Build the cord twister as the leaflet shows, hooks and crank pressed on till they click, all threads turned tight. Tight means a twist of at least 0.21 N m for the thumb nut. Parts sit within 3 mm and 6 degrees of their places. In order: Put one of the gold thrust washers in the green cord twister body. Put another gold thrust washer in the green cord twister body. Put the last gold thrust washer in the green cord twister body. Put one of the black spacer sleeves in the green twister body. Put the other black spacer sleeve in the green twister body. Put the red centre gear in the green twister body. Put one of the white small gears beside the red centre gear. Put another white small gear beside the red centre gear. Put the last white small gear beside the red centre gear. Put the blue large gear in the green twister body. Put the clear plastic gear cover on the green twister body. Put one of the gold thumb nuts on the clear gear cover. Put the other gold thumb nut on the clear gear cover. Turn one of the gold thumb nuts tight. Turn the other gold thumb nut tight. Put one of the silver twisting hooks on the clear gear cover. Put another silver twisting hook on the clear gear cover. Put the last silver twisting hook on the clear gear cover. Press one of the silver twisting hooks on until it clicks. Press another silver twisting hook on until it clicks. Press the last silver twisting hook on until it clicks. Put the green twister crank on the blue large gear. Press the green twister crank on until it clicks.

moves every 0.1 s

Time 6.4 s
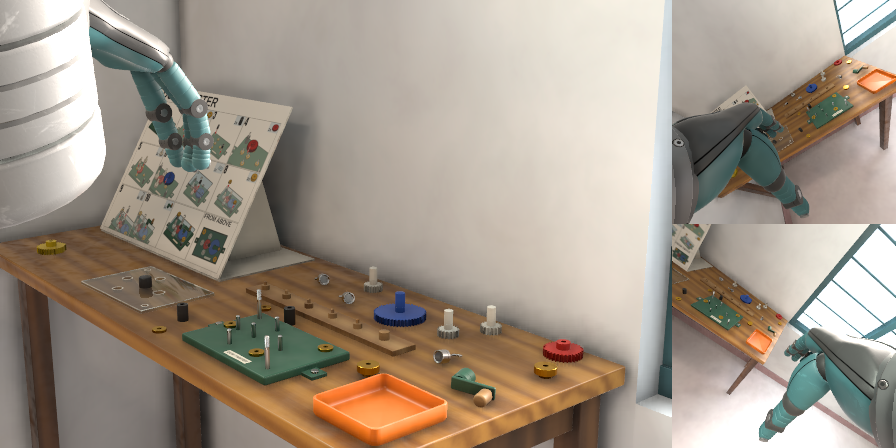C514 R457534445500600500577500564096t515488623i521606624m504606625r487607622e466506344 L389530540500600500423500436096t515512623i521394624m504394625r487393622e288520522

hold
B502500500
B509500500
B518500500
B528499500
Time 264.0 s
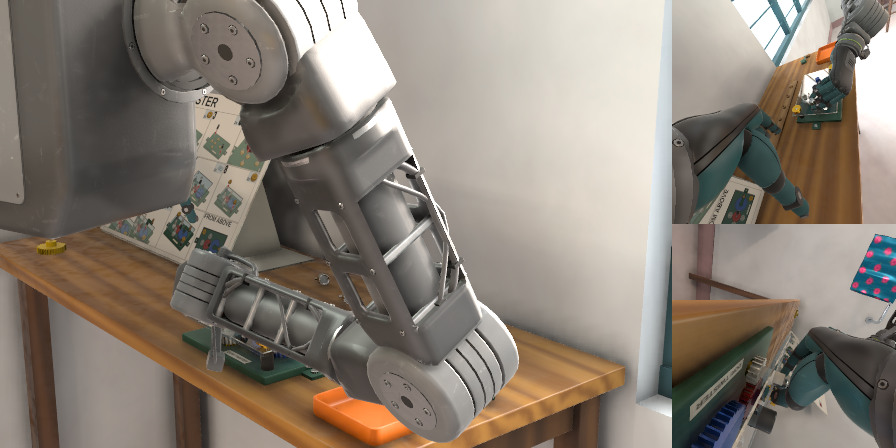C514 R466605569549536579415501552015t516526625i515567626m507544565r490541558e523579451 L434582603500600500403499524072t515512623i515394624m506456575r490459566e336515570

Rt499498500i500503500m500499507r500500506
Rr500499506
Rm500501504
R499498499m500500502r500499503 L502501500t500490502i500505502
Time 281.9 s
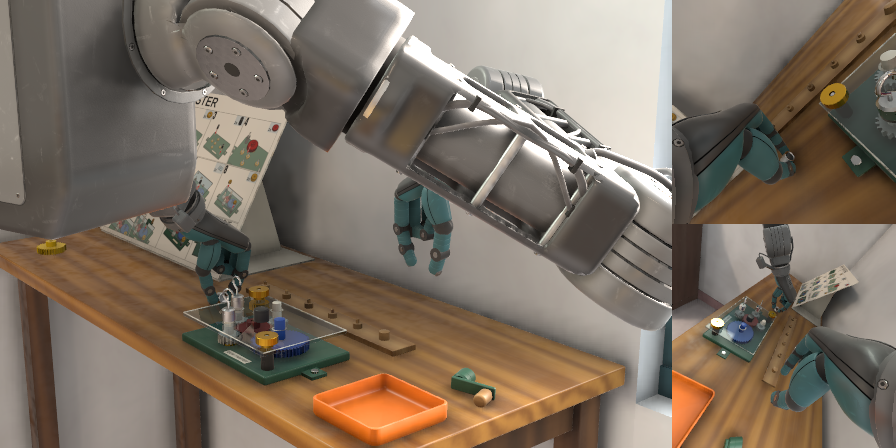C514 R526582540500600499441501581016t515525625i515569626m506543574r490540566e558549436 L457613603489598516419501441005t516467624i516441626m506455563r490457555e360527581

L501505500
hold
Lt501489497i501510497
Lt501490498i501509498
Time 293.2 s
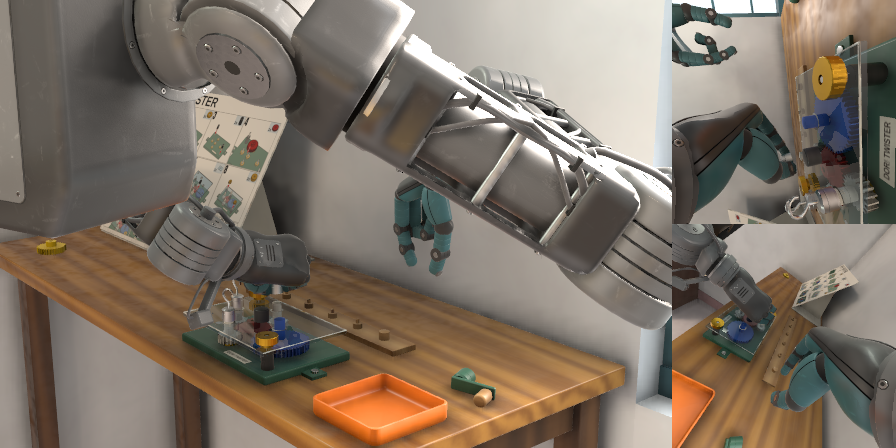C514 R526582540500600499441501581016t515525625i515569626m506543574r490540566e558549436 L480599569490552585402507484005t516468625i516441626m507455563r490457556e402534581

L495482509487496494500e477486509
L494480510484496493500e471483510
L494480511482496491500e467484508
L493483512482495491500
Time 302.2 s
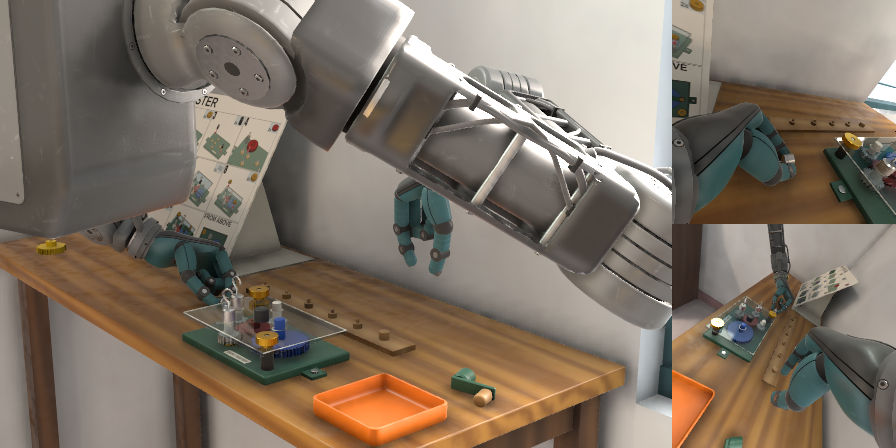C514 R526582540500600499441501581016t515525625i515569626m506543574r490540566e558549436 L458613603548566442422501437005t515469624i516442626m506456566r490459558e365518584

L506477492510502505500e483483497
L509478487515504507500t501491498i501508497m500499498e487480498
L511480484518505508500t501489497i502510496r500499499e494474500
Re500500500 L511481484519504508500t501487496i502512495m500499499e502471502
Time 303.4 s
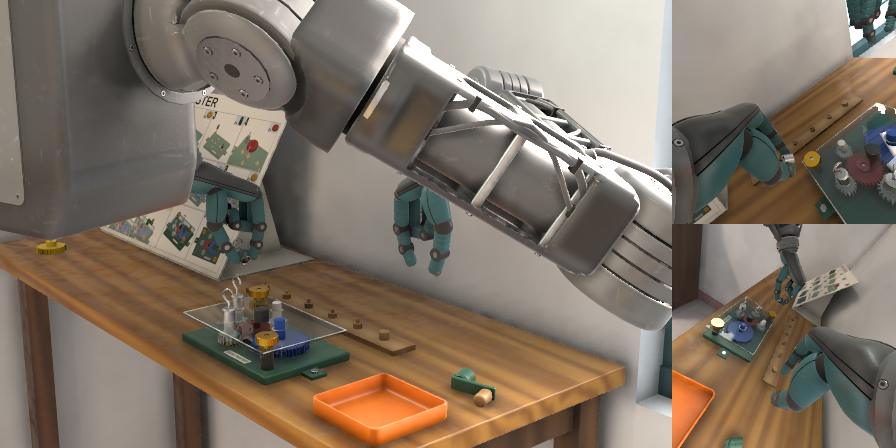C514 R526582540500600499441501581016t515525625i515569626m506543574r490540566e558549436 L469591588515599499411512456005t515468624i516443625m506455563r490457556e370490584

L511489483519505508500t502486496i502514495e516500503
L511492484519505508500t502491498i502509497e516507504
L510495484518504509500t502493498i501507498e518511505
L510498484518504508500e522516505
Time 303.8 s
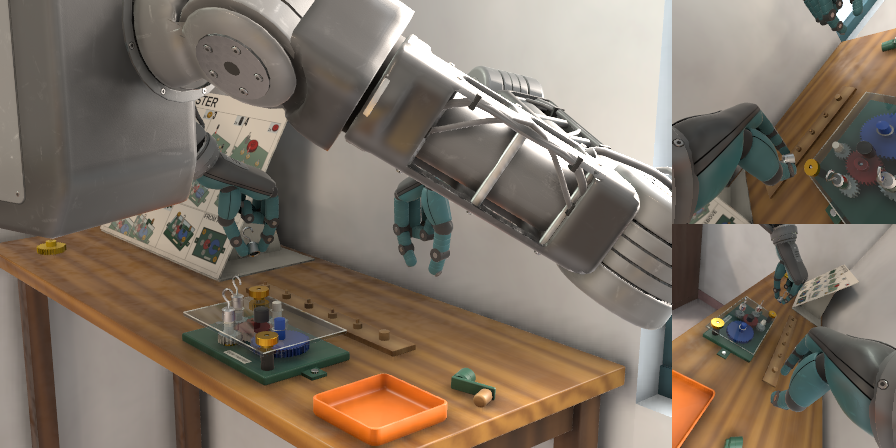C514 R526582540500600499441501581016t515525625i515569626m506543574r490540566e558549436 L472588582503597524407512465006t516469624i516442625m506455563r490457556e377492586

L510501484519504508500t501492498e525522505
L510505485519504508500e526525505
L509508485518504508500e532525502
L509511486518504508500e537520500
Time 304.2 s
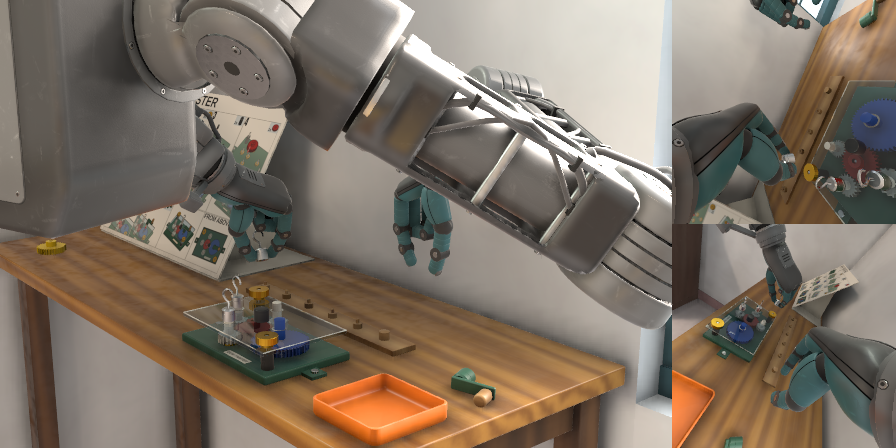C514 R526582540500600499441501581016t515525625i515569626m506543574r490540566e558549436 L476589577494588548404509473006t516469624i516442626m506455563r490457556e388501587

L509514486519504508500e539524498
L509516486519504508500e539526495
L508519486518504508500
L508519488517504508500
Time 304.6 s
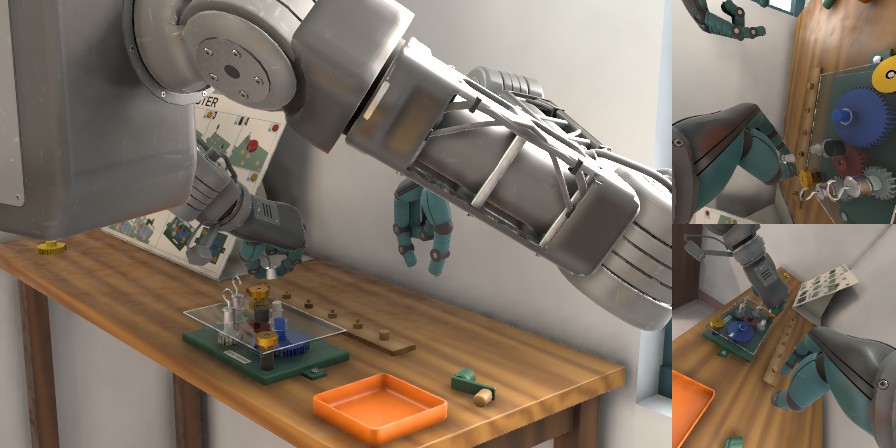C514 R526582540500600499441501581016t515525625i515569626m506543574r490540566e558549436 L479595572488571569402503480006t516469624i516442626m506455563r490457556e404510585

L506517490514503506500
L505512492511502504500e520518492
L502506496
L500502499502501501500
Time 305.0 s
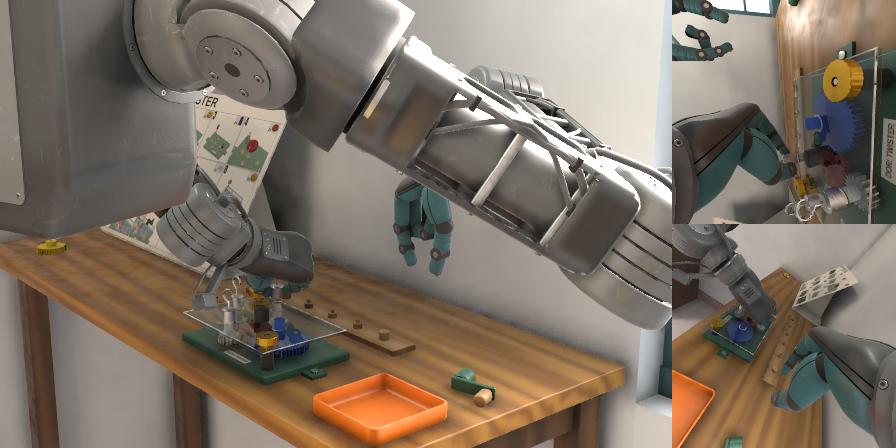C514 R526582540500600499441501581016t515525625i515569626m506543574r490540566e558549436 L481599569486559580401500483006t516469624i516442626m506455563r490457556e414517582

L500500501
hold
L500501500
L500504500499500501500
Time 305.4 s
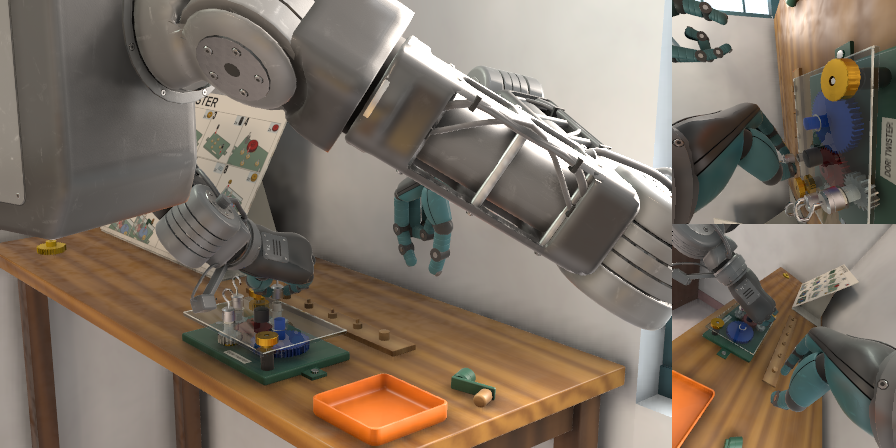C514 R526582540500600499441501581016t515525625i515569626m506543574r490540566e558549436 L481600569487558580401500484006t516469624i516442626m506455563r490457556e414517582

L500508501
L500510500
L500510500499500500500e496512499
L499507499
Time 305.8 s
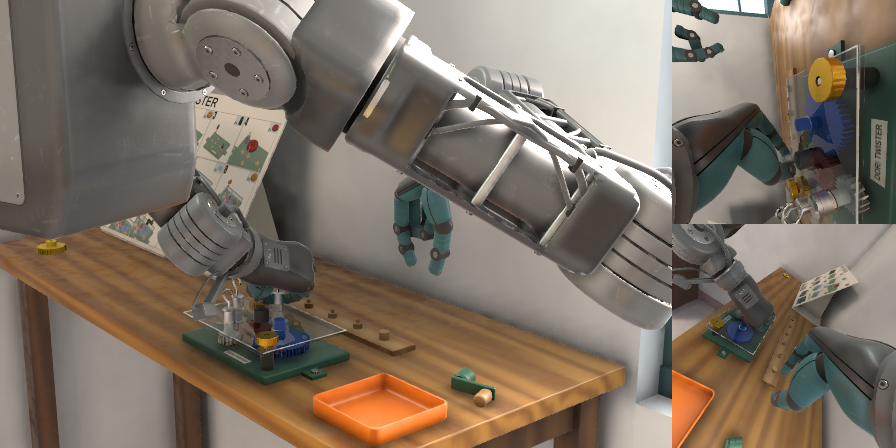C514 R526582540500600499441501581016t515525625i515569626m506543574r490540566e558549436 L481603569486559580401498484006t514469624i516442626m506455563r490457556e414520581

Lt503490497i502509497
Lt504488497i502511496
Lt505487496i502513495
Lt505484495i502515494
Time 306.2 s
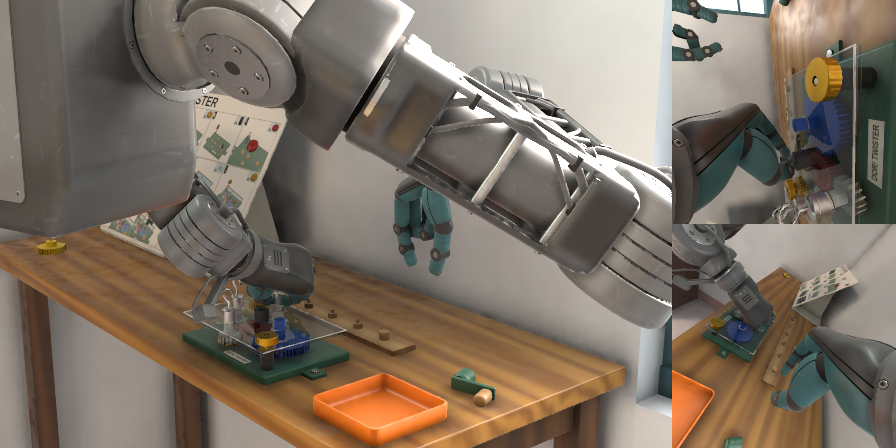C514 R526582540500600499441501581016t515525625i515569626m506543574r490540566e558549436 L481603569486559579401498484005t513469624i516442625m506455563r490457556e413521581

L500497499t506482494i503517493
L500492500
L500489500
L500489500t501488496i501511496
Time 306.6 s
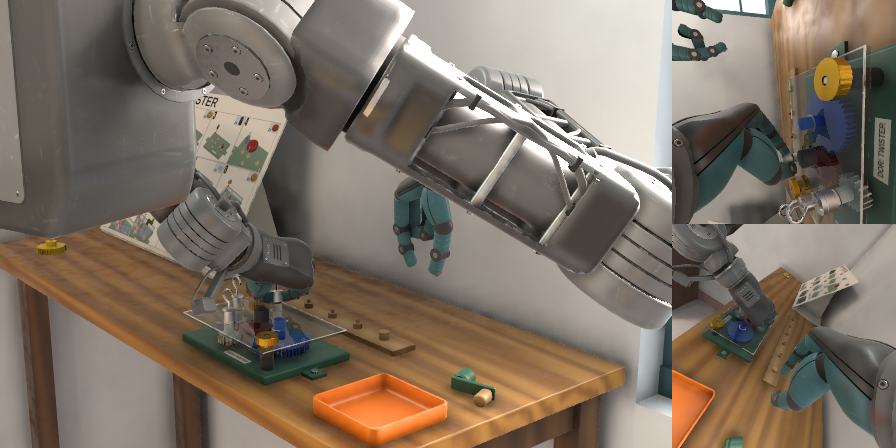C514 R526582540500600499441501581016t515525625i515569626m506543574r490540566e558549436 L481601569486560579401498484005t517469624i516443625m506455563r490457556e412519582

L500492500t500493498i501506498
Lt499493498
Li501507498
hold
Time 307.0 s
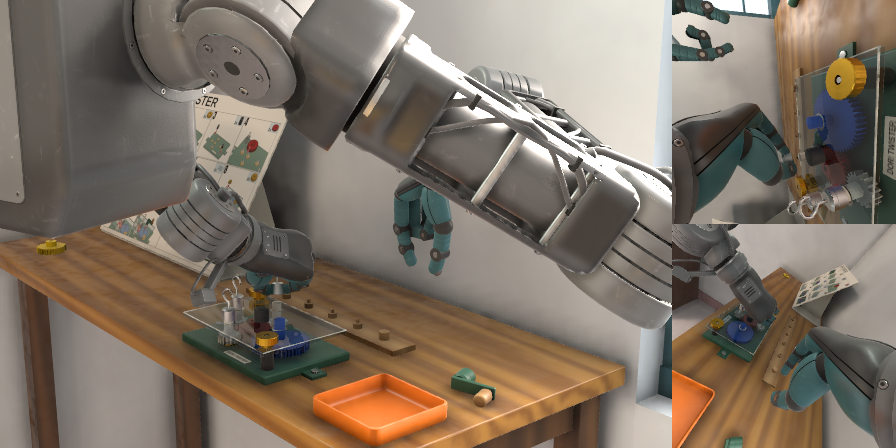C514 R526582540500600499441501581016t515525625i515569626m506543574r490540566e558549436 L481599569486560579401498484006t517469624i516442625m506455563r490457556e411518582

L500501500501500500500
L500503499505500500500
L500504498508500501500
L500505498510500501500
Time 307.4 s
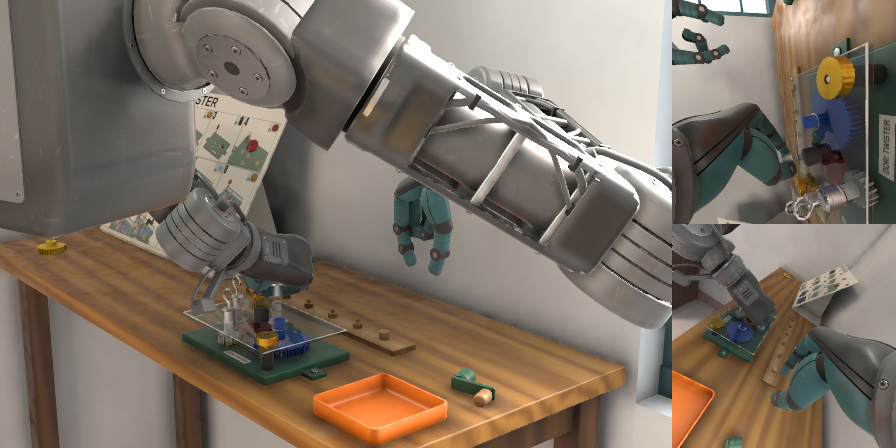C514 R526582540500600499441501581016t515525625i515569626m506543574r490540566e558549436 L481600569486555582401499484006t517469624i516441626m506455563r490457556e414520581

L500506498510500501500
L500511499507500501500e508516493
L501513499e498520496
L500510500
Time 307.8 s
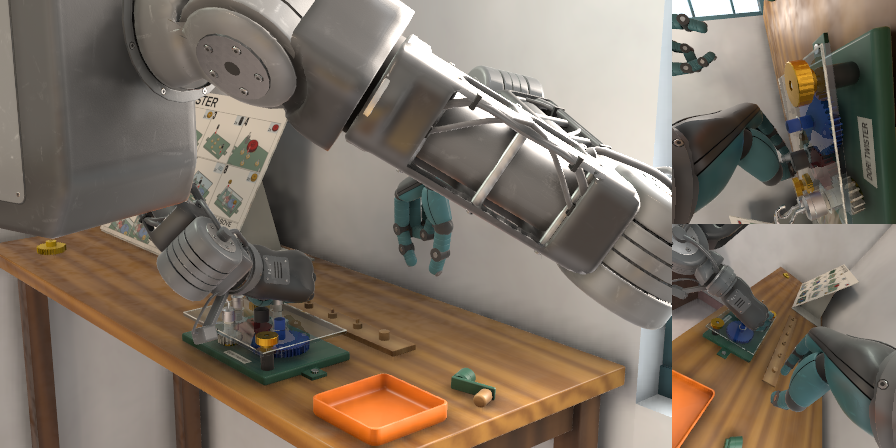C514 R526582540500600499441501581016t515525625i515569626m506543574r490540566e558549436 L481603569485546587401499483006t516469624i516441626m506455563r490457556e417526579

hold
Lt502492498i502509497
Lt502490497i502511496
Lt502487496i502514495
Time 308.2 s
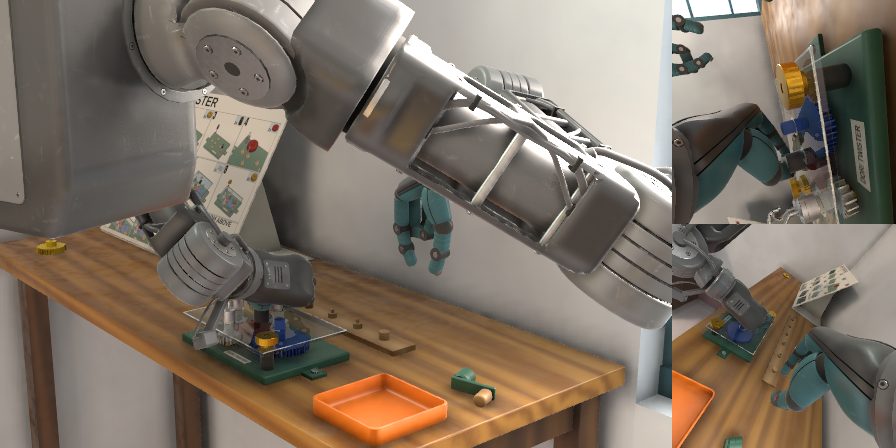C514 R526582540500600499441501581016t515525625i515569626m506543574r490540566e558549436 L481604569485546587401499484006t515469624i516442625m506455563r490457556e416527579

L499496500t503485496i502515495
L499491500t503483495i503516494
L500488500t502485496i502514495
L500489501t500491498i501509497
